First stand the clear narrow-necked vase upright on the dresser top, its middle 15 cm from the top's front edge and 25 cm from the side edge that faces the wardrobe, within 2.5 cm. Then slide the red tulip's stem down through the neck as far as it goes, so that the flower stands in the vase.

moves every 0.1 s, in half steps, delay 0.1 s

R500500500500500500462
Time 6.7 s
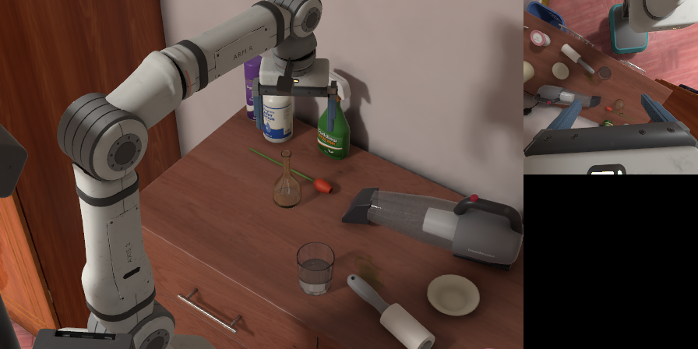C543 R501743540500600500400500509110e435691475

R498508511500498500500
R498524527500494500500
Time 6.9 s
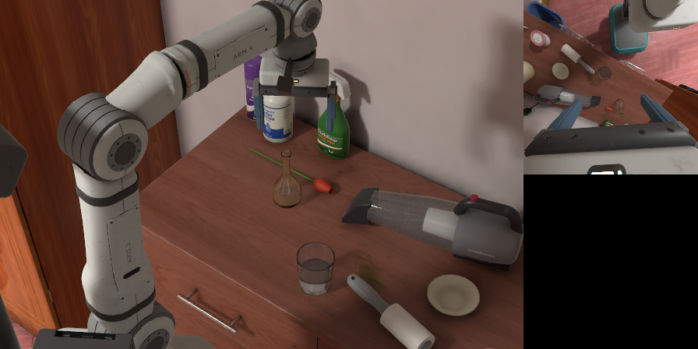C543 R501743540500600500400500509104e435691475

R498542547500490500500
R497558564500486500500
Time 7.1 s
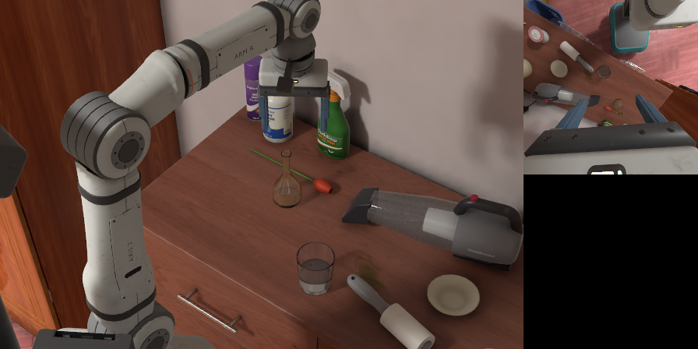C543 R501746543500600500400500507086e436691476

R493568575500484500500
R494570579500484500500
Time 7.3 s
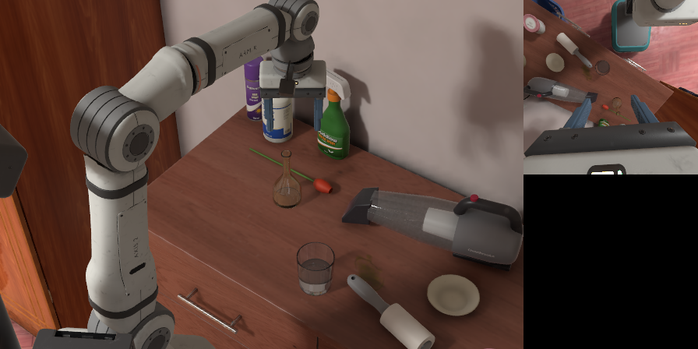C543 R500753550500600500400500501072e439691479

R494570579500484500500
R496570578502484500500
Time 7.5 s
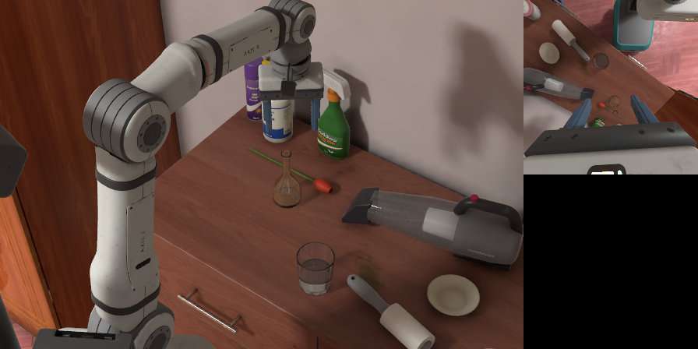C543 R500760558500600500400500496072e442692484

R494572579502484500500
R494572577500484500500
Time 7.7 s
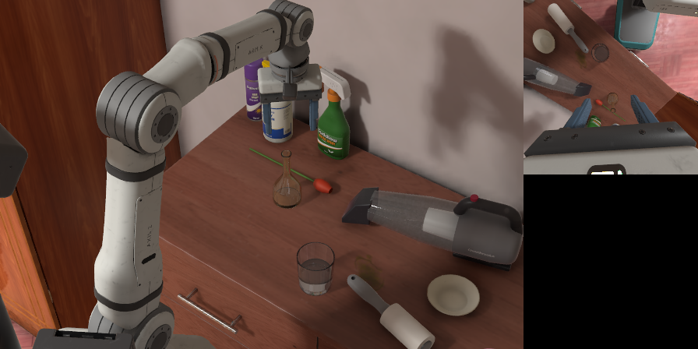C543 R499767566500600500400500490072e445693490

R494574577500484500500
R496574577502484500500
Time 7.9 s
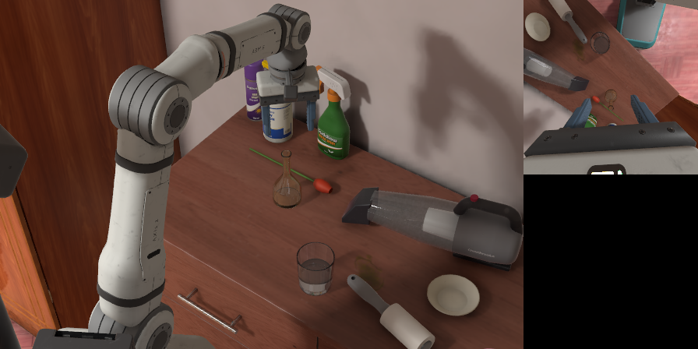C543 R499775574500600499401500484072e448696497

R495574575502484500500
R494574571500484500500
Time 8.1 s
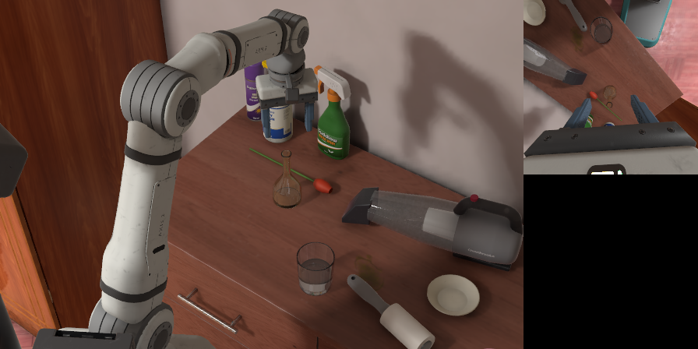C543 R498783582500600500402500479072e451698504

R494576571500484500500
R496578568502484500500
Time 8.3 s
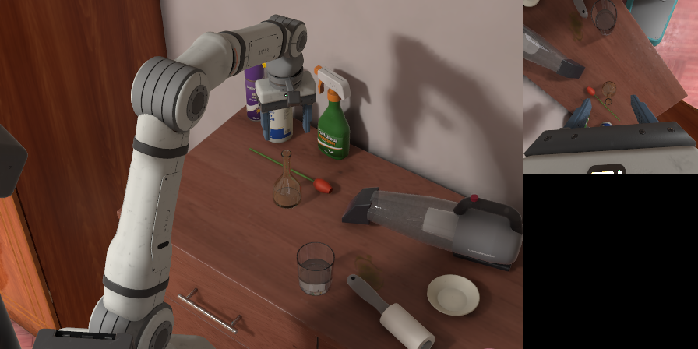C543 R498790590500600499404500473072e454702511

R496578560502488500500
R496574550500492500500
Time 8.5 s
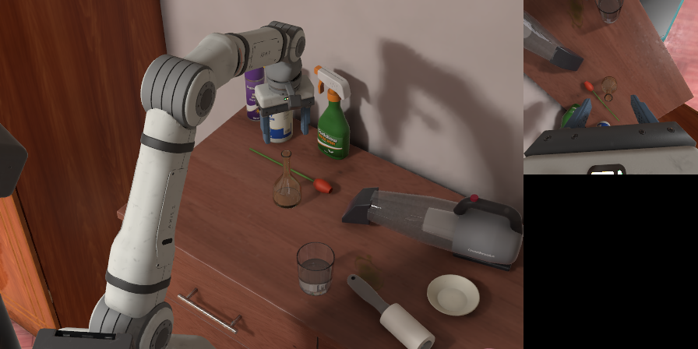C543 R497798597500600500405500468072e456706518

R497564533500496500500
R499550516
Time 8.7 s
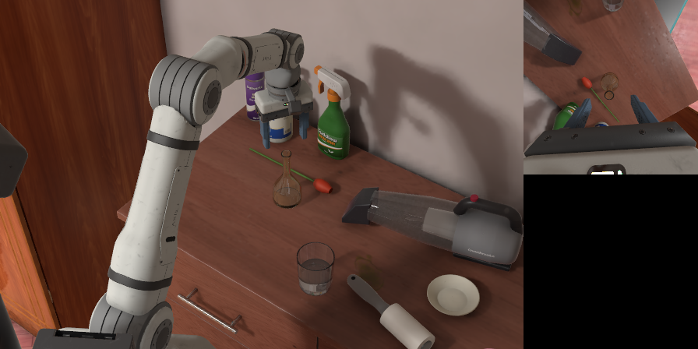C543 R497806601500600499406500466072e458710524

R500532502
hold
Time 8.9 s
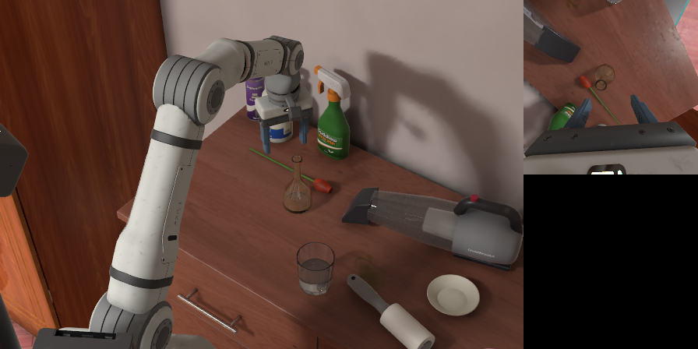C543 R497811603500600499406500465072e459713527

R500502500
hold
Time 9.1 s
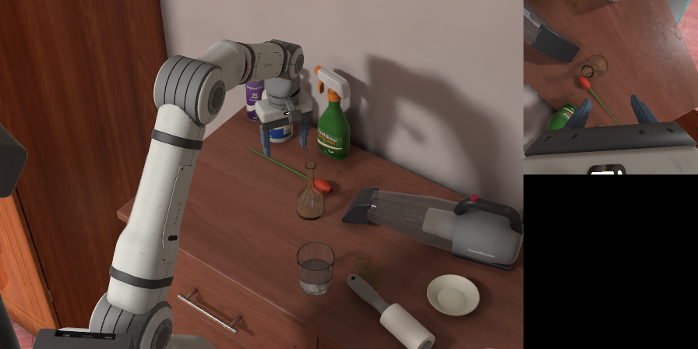C543 R497812603500600500406500466072e459713528

hold
R507500494
R519500486500498500468
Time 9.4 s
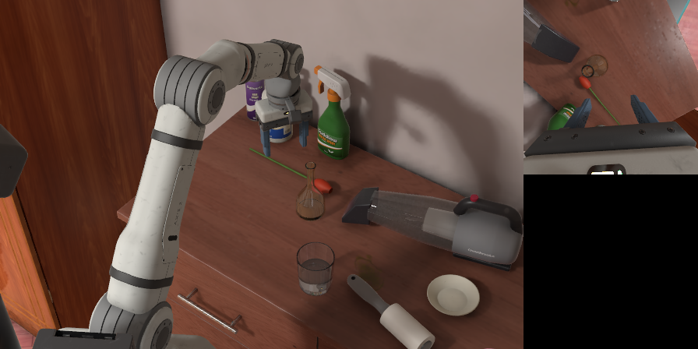C543 R497812603500600500406500466072e459713528

R535506472
R549514463
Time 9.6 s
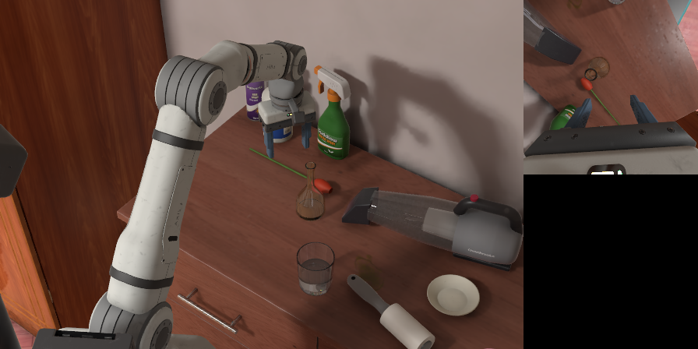C543 R499812601500600500406500465066e460713527

R546526466500500502500
R532536477
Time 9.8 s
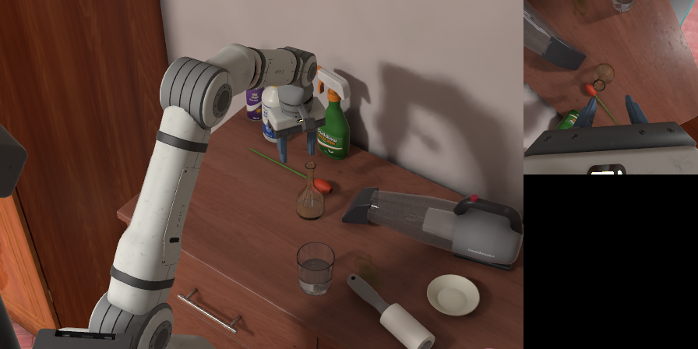C543 R505814597500600500406500465048e462713526

R514536489
R503526495
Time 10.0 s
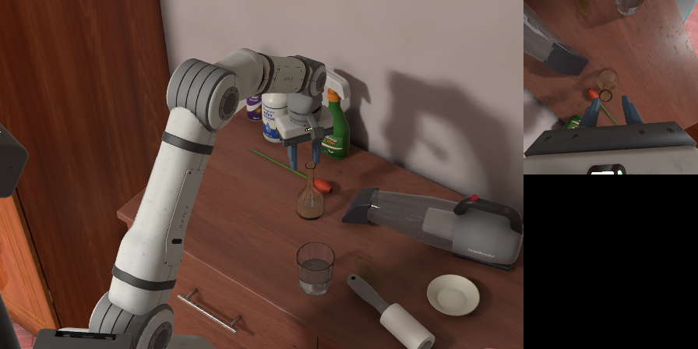C543 R507818595499600500406499465040e465714526

R500514498
R500506500
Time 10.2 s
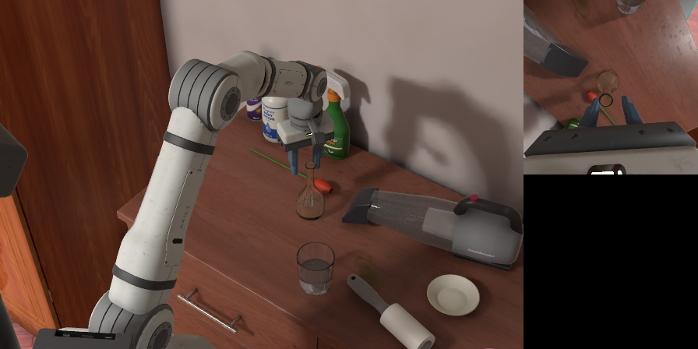C543 R508820595499600500406499465040e465715527

hold
R500500500502500500478
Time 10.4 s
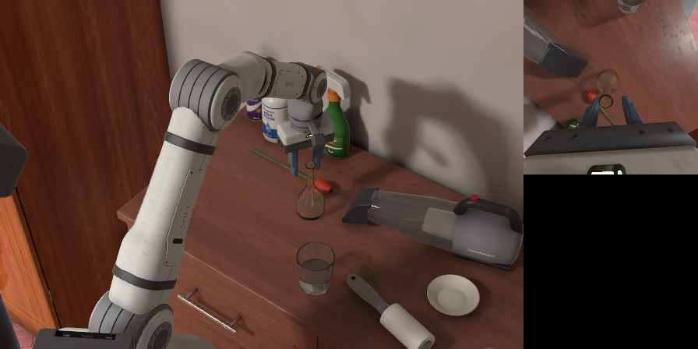C543 R508821595499600500406499465040e466715527

hold
R500498500500500500500
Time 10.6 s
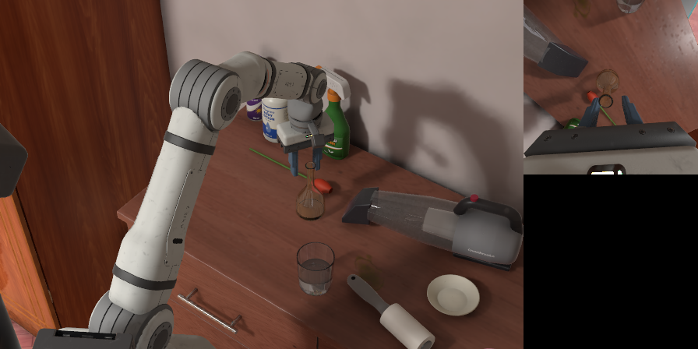C543 R508821595500600501406500465039e466715527

hold
hold
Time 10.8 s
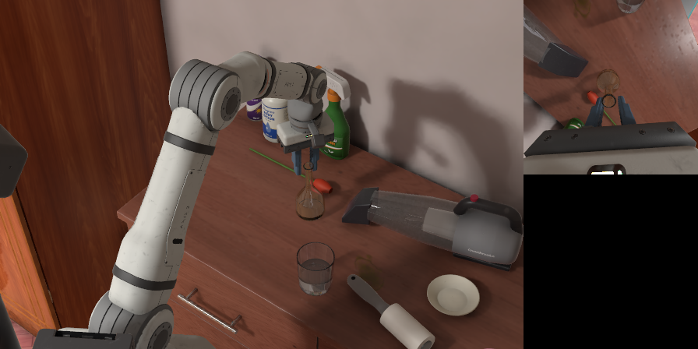C543 R508820595500600500406500465022e466715527

hold
hold
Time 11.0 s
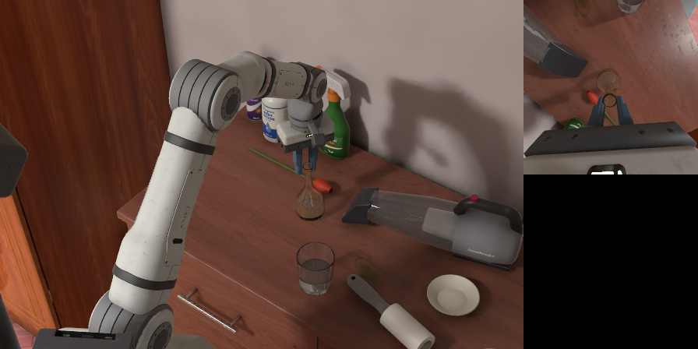C543 R508820595500600500406500465021e466715527

R500492500
R500480500
R500466500
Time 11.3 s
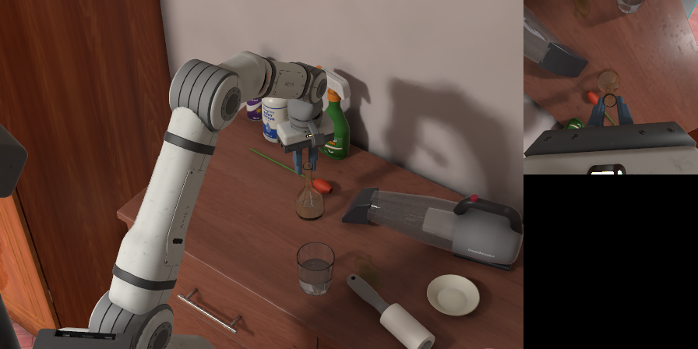C543 R508820595499600500406500465021e466715527

R500460498
R500468500
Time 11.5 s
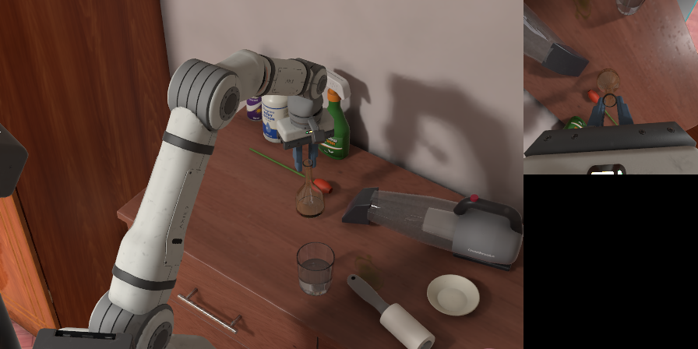C543 R508817595499600500406500465021e465714526

R500482500
hold
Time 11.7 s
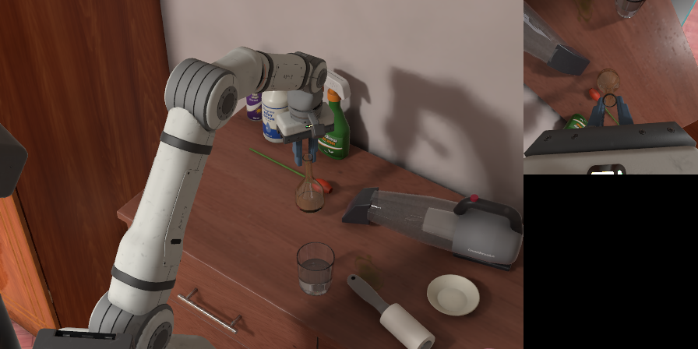C543 R507813595500600500406500465021e464713524

hold
R498500498
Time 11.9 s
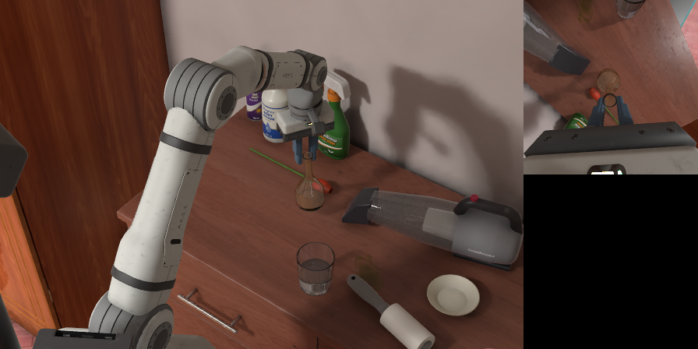C543 R508813595500600500406500465021e464713524

R479500496
R456500495
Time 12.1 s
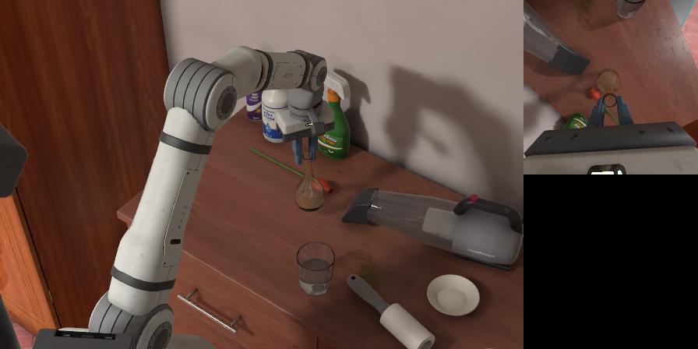C543 R507813595500600500406500465021e464713524

R431500492
R416500491
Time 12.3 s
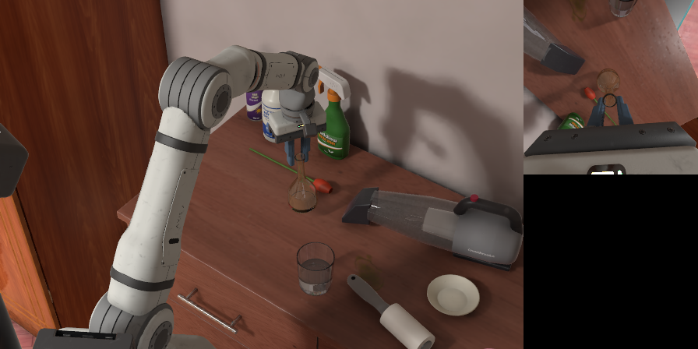C543 R502813594500600500406500465021e462711524

R402504490
R398506489
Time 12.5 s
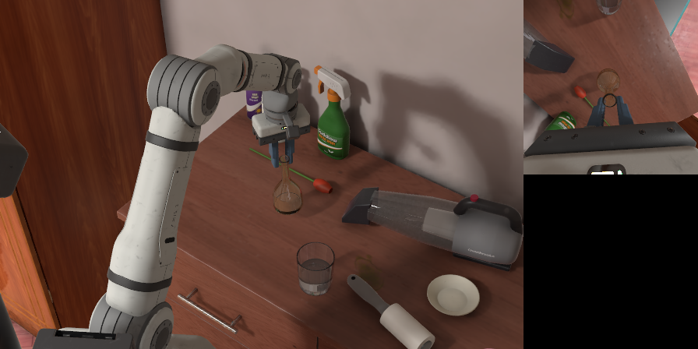C543 R493814593500600500406500465021e458709522

R406510489
R420516490
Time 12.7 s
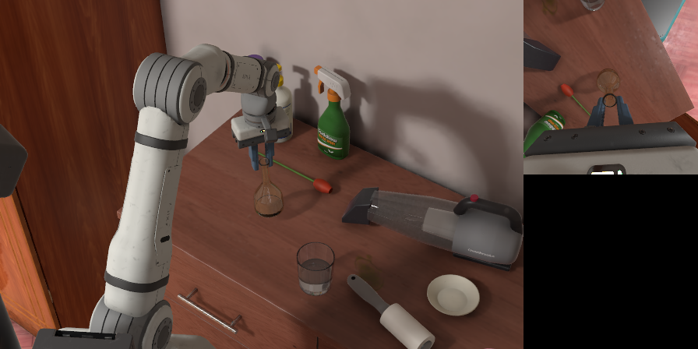C543 R482815592500600500406500465021e453706520

R443522494
R464528495
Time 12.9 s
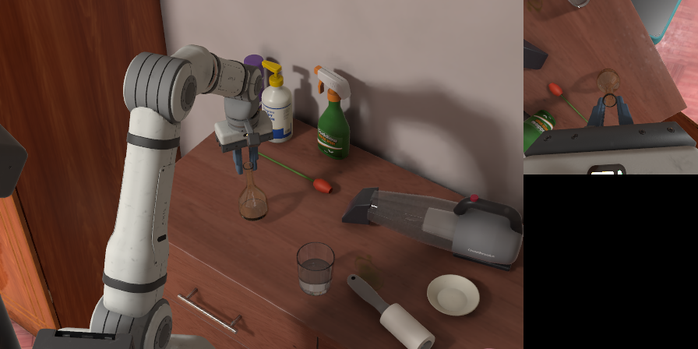C543 R474817591500600500406500465021e449705520

R484524499
R494516499
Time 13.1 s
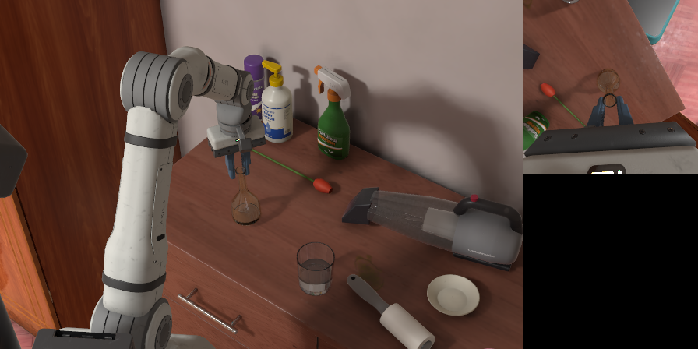C543 R471820591500600500406500465021e448705520

R500506500
hold
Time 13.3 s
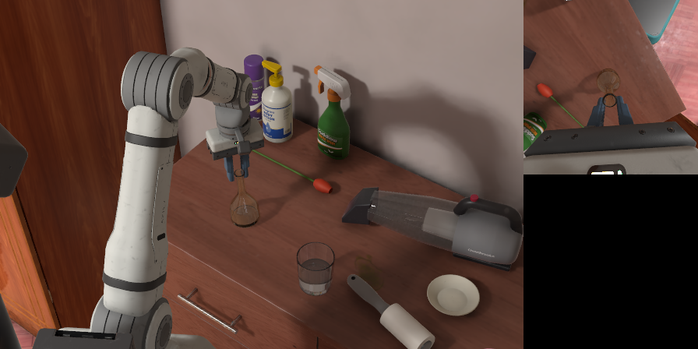C543 R471821591500600500406500465021e448706521

hold
hold
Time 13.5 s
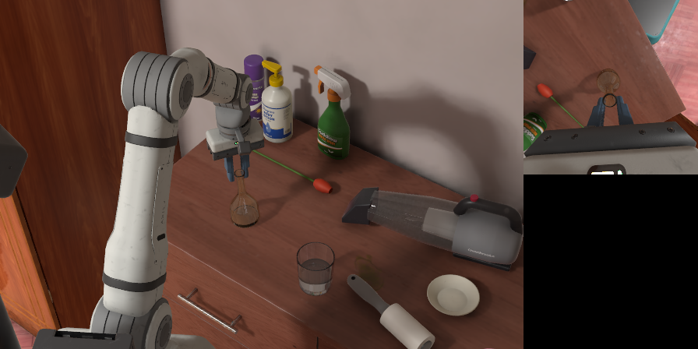C543 R471821591499600500406500465021e448706521

R500500500
hold
hold
hold
R500498500
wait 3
R500500500500500500511
